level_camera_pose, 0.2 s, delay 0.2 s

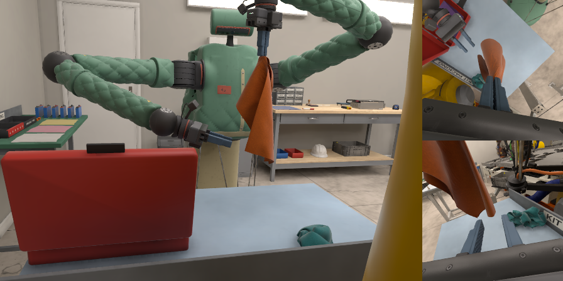R 60 222 952, 97 25 -7, -7 0 -100, 34. L 156 -53 1016, 0 100 0, 80 0 61, 2. Base. Camera 504, 1 22 97, 100 -4 0
R515555488597525493493500400034 L539487504500600500580500561002 B500500500

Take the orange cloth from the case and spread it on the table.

R515556488 L539487504500600500580500561005
